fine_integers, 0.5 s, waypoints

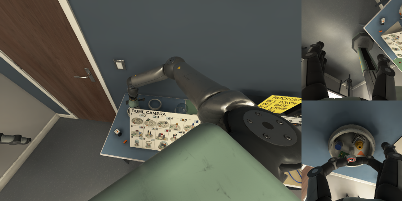R 601 -158 35, 4 12 -99, -99 15 -2, 17, tips 0 -18 125, 23 78 145, 0 16 127, -23 89 140. L 377 302 467, 0 0 -100, 0 -100 0, 126, tips 0 76 145, 23 -74 147, 0 -74 147, -23 -74 147. Base. Camera 111 -37 760, 54 -33 -78, -52 -86 0
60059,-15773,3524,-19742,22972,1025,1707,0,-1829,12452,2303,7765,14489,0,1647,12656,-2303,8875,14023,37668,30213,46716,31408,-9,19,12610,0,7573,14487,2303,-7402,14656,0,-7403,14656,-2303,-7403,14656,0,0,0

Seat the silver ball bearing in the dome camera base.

59651,-15951,2007,-19851,23053,1183,268,0,-1821,12435,2303,7840,14492,0,1417,12621,-2303,8882,13949,38080,30160,46645,31426,-7,-41,12610,0,7573,14487,2303,-7403,14656,0,-7403,14656,-2303,-7403,14656,2,7,0
